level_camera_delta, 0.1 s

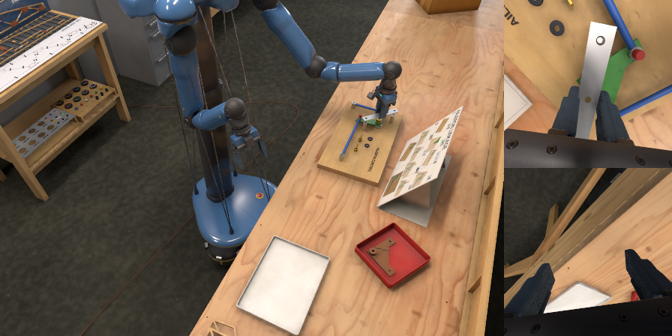R -36 1117 1053, 25 94 -25, 87 -10 49, 94. L 532 1176 1372, 0 100 0, -32 0 95, 25. Base. Camera 1286, -3 74 67, 100 3 0

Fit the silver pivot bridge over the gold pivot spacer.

R500500500 L500502500500500500475 B500500500
